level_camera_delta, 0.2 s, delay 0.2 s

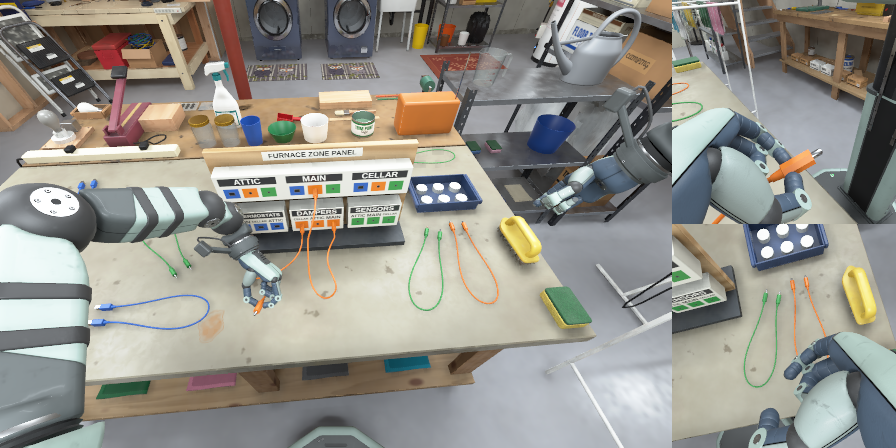R 333 331 330, -79 58 -20, 38 72 58, 20, tips 13 17 91, 14 62 92, 5 37 62, -8 34 55. L -154 549 250, -10 70 -71, -99 0 14, 3, tips 14 -27 91, 15 -48 92, 6 -38 53, -8 -36 47. Base. Head 0 49. Camera 678, 0 75 66, 100 0 0

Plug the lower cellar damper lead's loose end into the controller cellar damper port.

R500500500500500500501t500500500i500500500m501500500r500500500 L512451500479472505497t500495498i501505497m500500500r500501500 B500500500 E500500
